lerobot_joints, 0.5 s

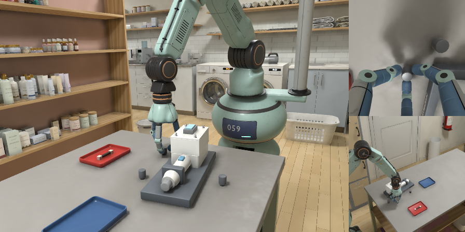R joints 17 32 109 5 30 -93, 430 -141 826, 1 -1 -100, 31 95 0, 22, tips 0 -18 147, 17 9 147, -17 10 147. Torso joints 256. Base. Camera 1120 284 1145, -84 -47 -26, -48 88 -3
{"j1.pos": 17.0, "j2.pos": 32.5, "j3.pos": 109.1, "j4.pos": 4.8, "j5.pos": 29.7, "j6.pos": -92.8, "grip.pos": 15, "thumb_x.pos": 0.0, "thumb_y.pos": -18.4, "thumb_z.pos": 146.5, "index_x.pos": 16.6, "index_y.pos": 9.3, "index_z.pos": 146.8, "middle_x.pos": -16.9, "middle_y.pos": 9.5, "middle_z.pos": 146.7, "t1.pos": 256.0, "forward.pos": 0.0, "left.pos": 0.0, "turn_left.pos": 0.0}

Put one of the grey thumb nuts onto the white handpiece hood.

{"j1.pos": 17.0, "j2.pos": 32.5, "j3.pos": 109.0, "j4.pos": 4.8, "j5.pos": 29.7, "j6.pos": -92.7, "grip.pos": 0, "thumb_x.pos": 0.0, "thumb_y.pos": -7.0, "thumb_z.pos": 142.1, "index_x.pos": 1.9, "index_y.pos": 1.5, "index_z.pos": 139.9, "middle_x.pos": -2.6, "middle_y.pos": 1.7, "middle_z.pos": 139.8, "t1.pos": 256.0, "forward.pos": 0.0, "left.pos": -0.2, "turn_left.pos": 0.0}
